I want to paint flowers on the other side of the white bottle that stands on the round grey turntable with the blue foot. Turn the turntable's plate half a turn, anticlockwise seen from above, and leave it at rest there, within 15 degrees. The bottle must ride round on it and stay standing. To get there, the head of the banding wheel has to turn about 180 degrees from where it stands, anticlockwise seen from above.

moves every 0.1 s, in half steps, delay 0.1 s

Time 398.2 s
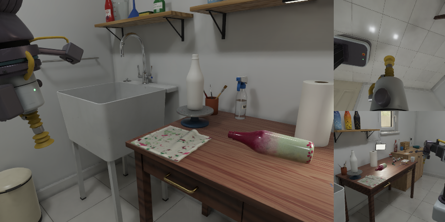C517 R458531314513599509597489478040e427487308

hold
R499500510
R499502524500498498500
R501504552501496492500
R500506583502494488500
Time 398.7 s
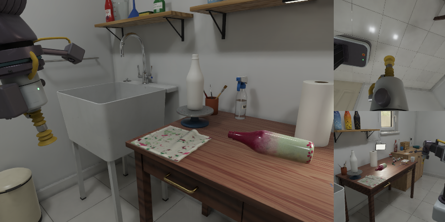C517 R458532319515598509597487479040e426487312

R501506605506492481500
R502506615507494477500
R503506617509496473500
R503508619508496471500
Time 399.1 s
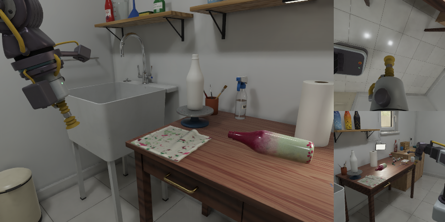C517 R459533341529595513595473482040e421490328

R503510619510496468500
R503510619512496466500
R505508616514496466500
R507508618514496466500
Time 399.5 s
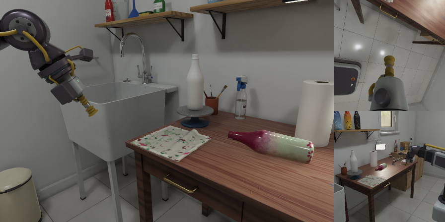C517 R460535366549584521587454482040e413496345

R509510616514496468500
R509510618512494468500
R509510618510492468500
R511510620506492471500
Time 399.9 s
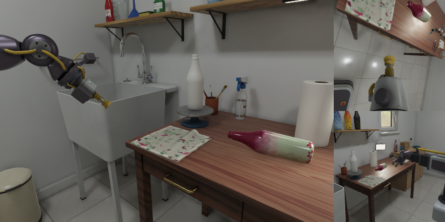C517 R461537389565570529575437480040e409503362

R513512617505492477500
R515512615504492481500
R517512615504494487500
R517512617505498495500
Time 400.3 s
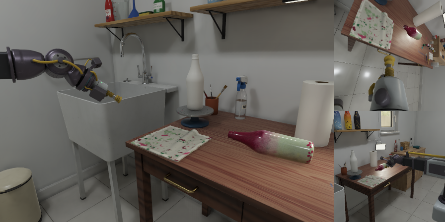C517 R464540413573559535567428482040e409510380

R519512617506500499500
R521514616506500501500
R525514614506500501500
R527516616
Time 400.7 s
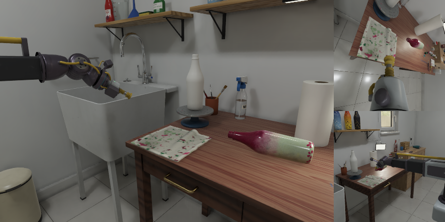C517 R468542436573558537567429479040e415513401

R529516613504502501500
R531516613506502501500
R534516613506502501500
R538518610504502499500
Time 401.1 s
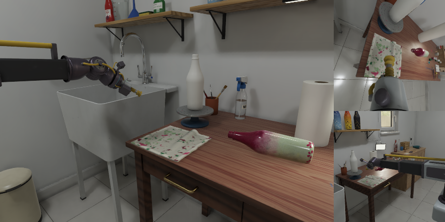C517 R474545456573557538567430476040e420515417

R542520608504502499500
R548522605504502499500
R551522602504502499500
R559524599504502499500
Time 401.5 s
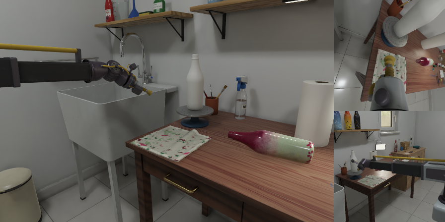C517 R484550481574556538567431473040e432521443

R564526595
R572528590
R572526577500500498500
R573524563
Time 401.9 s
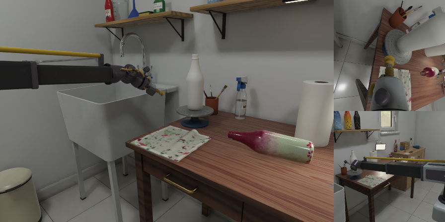C517 R498556499574555538566431472040e446526461

R558520543500500498500
R541514525500500498500
R522506511
R508502503
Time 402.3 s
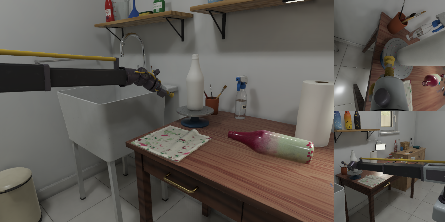C517 R507559505575554538565430472040e455529468

hold
hold
hold
R511502505
R525506509
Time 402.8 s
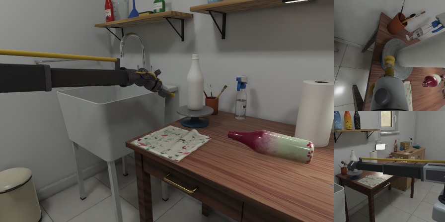C517 R508559505575554538565430472040e455530468

R544516517500502500500
R557524521502502502500
R559536523
R555546521500500500500
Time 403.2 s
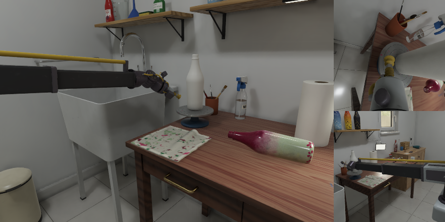C517 R518564509575555538566431471040e465534473

R538550515498498498500
R523546509498498498500
R510534503498498498500
R504524501
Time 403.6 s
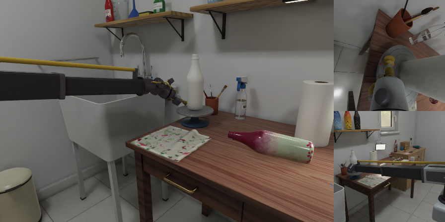C517 R524573512575554538565429472040e471542475

R496512497
R489510491
R479506480501502504500
R470506472501502506500
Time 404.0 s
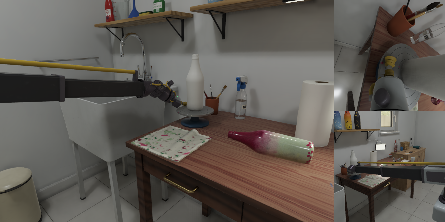C517 R522574510575555538565430472040e469543474

R468506458505504507500
R469506445511504511500
R478506438518506514500
R488506435525508519500
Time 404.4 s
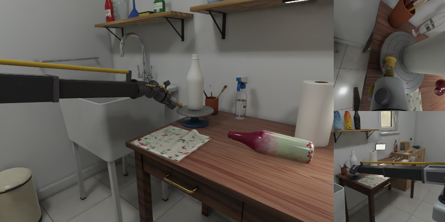C517 R516574500572557540569436466040e464542463

R498506440529510521500
R505504445531512522500
R514504450529512523500
R519504455529514523500
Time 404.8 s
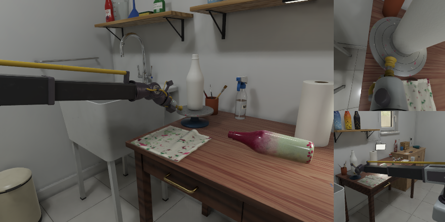C517 R517574489567558546574455450040e467541450

R523504461531514524500
R524506465531514524500
R528506468529514524500
R530506470527514525500
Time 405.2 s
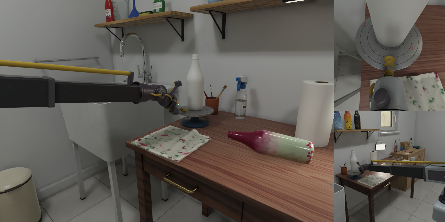C517 R521573483563558552574476437040e471541443

R535506473528512527500
R537506477528512529500
R544508480528512529500
R549508486528512527500
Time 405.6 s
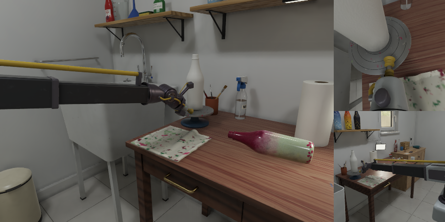C517 R529574478556559559569506428040e482541434

R556506493528512527500
R561504502525510525500
R562504512521506522500
R557504521516504516500
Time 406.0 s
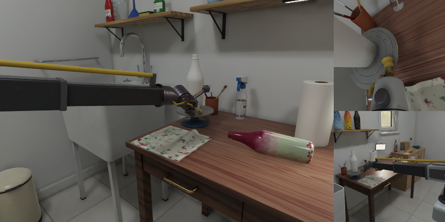C517 R540574477550557565561529427040e496542432

R547506524511502511500
R536506526507502507500
R523506519
R514506512502500502500
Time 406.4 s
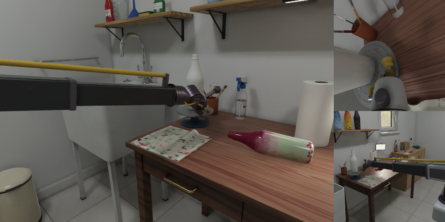C517 R548574482548556567558537428040e504543435

R507506507
hold
hold
hold
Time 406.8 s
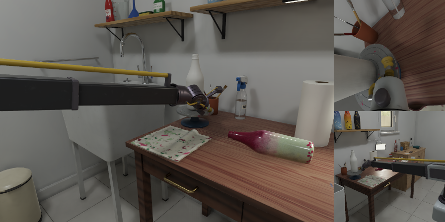C517 R549574483548555568559537428040e505543436

R500504500
R500502500
R500500500
R500498502
R500498502
R500496502
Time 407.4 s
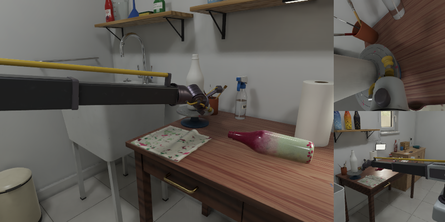C517 R549573483548556568559537428040e505542436

R500496500
R500496500
R500496500
R500494500
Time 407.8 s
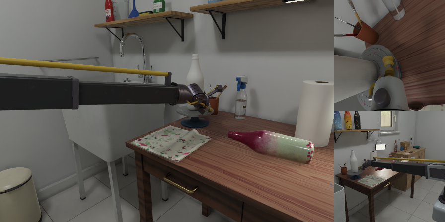C517 R549572483548556568559537428040e506541436

R498486498
R493476493
R483462478
R473452463
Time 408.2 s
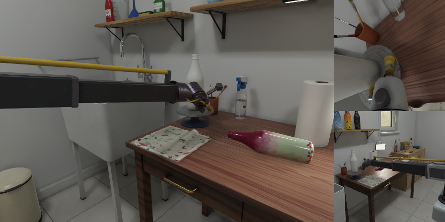C517 R549570482548556568559537428040e505539435

R463446444
R453448431
R448456424
R444462422
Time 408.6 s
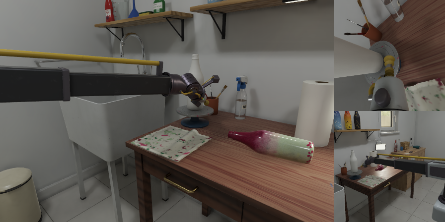C517 R540559470548555568559537428040e495528422

R444468424
R449472430
R463480444
R475488463
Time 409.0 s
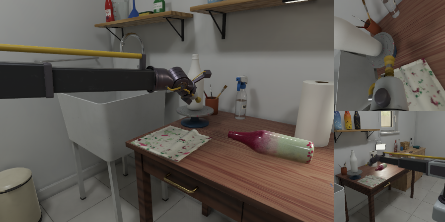C517 R531553457548555568559537428040e486524411

R488496481
hold
hold
hold
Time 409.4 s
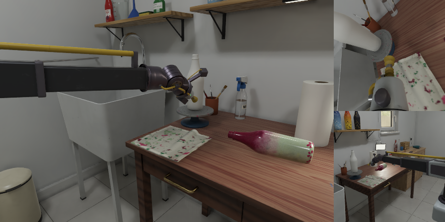C517 R527552452548555568559537428040e483523406

hold
hold
hold
hold
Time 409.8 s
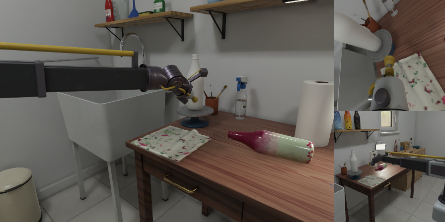C517 R527552452548556568559537428040e483523406

hold
hold
